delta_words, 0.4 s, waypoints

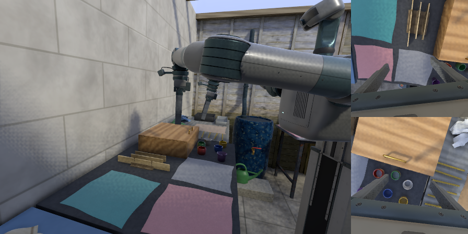R 194 202 1144, -21 97 6, 16 -3 99, 128. L 19 152 762, 0 100 0, 3 0 100, 128. Base. Camera 409, 1 19 98, 100 -4 0

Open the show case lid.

R left 74 down 45 near 52 tipaway 2 cw 7 tipleft 15 L right 0 tipaway 0 B500500500
